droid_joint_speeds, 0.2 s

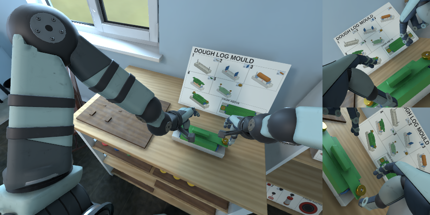R joints 146 10 34 119 27 4 -4, 493 -73 945, -1 1 -100, 97 23 -1, 60, tips 13 3 104, 20 75 105, 6 76 105, -9 34 55. L joints 142 19 32 134 18 38 6, 479 61 943, 23 -36 -90, -96 3 -26, 81, tips 13 9 103, 20 -88 104, 5 -89 105, -9 -34 55. Torso joints 667. Base. Head 24 47. Camera 126 34 1400, 62 28 -73, 41 -91 0

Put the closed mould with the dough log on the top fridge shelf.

[0.08, -0.23, 0.10, 0.06, 0.45, 0.00, 0.98, 0.25, 0.000, 0.000, 0.000, 0.000, 0.000, 0.000, 0.000, 0.000, 0.000, 0.000, 0.000, 0.000, -0.37, 0.12, 0.04, 0.11, -0.46, 0.73, -0.27, 0.00, 0.000, 0.000, 0.000, 0.000, 0.000, 0.000, 0.000, 0.000, 0.000, 0.000, 0.000, 0.000, 0.001, 0.000, 0.000, 0.00, 0.00, 0.00]
